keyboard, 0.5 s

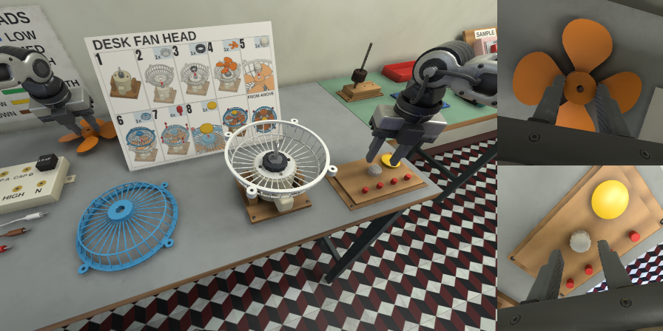R 307 351 350, 0 100 0, 98 0 -20, 42. L -454 373 489, -10 95 29, 95 -1 33, 37. Base. Head 2 47. Camera 414, 0 73 68, 100 0 0

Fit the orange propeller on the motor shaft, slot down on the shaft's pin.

L> d2 r54 s12 k1 e2 x36
